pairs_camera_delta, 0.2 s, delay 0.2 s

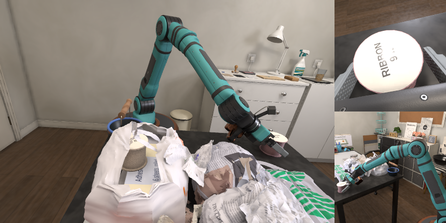R 407 127 644, 77 60 21, -1 34 -94, 102. Camera 364, 8 -92 -39

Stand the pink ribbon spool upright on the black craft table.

position x=-20 y=-16 z=-5 rotation rx=-0.1 ry=-0.1 rz=+0.0
